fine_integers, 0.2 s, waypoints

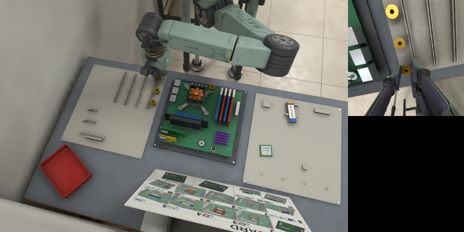R 491 -143 823, 0 0 -100, -23 -97 0, 17. Base. Camera 1014 102 1681, -40 -16 -90, -24 97 -7
49142,-14306,82309,31200,-3617,-13,1696,0,0,0

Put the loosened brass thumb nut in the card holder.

49148,-14307,81779,31191,-3623,15,948,3,2,2
